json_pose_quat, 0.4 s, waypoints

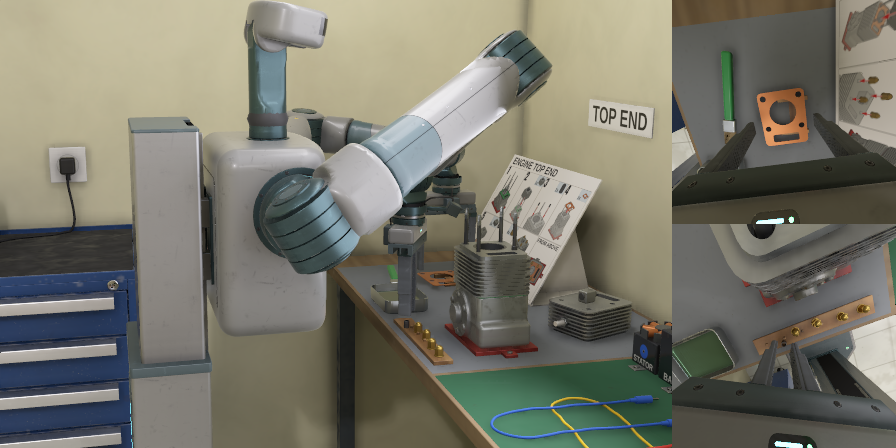R 346 164 910, 0 0 -100, -51 -86 0, 24. L 541 481 907, 0 0 -100, 100 3 0, 108. Base. Camera -190 -1444 1428, 23 95 -21, 97 -24 0
{"right": {"position": [0.346, 0.164, 0.910], "rotation": [0.001, -0.964, 0.267, 0.001], "gripper": 0.024}, "left": {"position": [0.541, 0.481, 0.907], "rotation": [0.000, -0.698, -0.716, 0.002], "gripper": 0.108}, "base": [0.000, 0.000, 0.000]}

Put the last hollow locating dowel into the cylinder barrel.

{"right": {"position": [0.347, 0.164, 0.898], "rotation": [0.002, -0.964, 0.267, 0.001]}, "left": {"position": [0.540, 0.481, 0.907]}}
